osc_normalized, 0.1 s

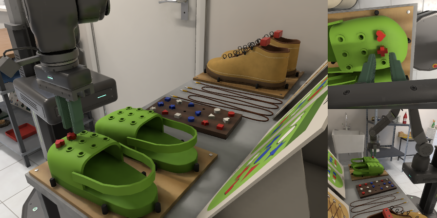R 457 -176 103, 0 0 -100, -99 -15 0, 23. Camera 926 -365 365, -65 61 -45, 70 72 -4

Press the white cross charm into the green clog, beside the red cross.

[-0.017, 0.145, 0.020, 0.000, 0.000, 0.000, 0.47]
